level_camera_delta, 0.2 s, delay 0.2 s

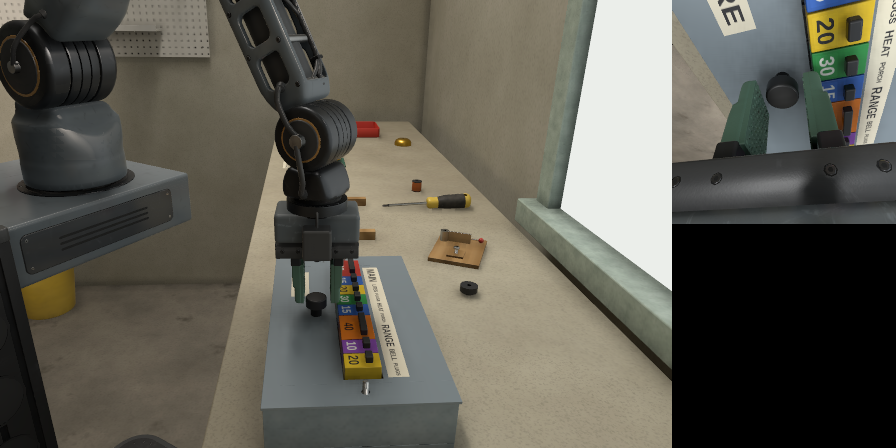R -19 306 567, 0 100 0, 100 0 2, 31. Base. Camera 404, 0 37 93, 100 -1 0

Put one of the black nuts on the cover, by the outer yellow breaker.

R507479536500550500517 B500500500
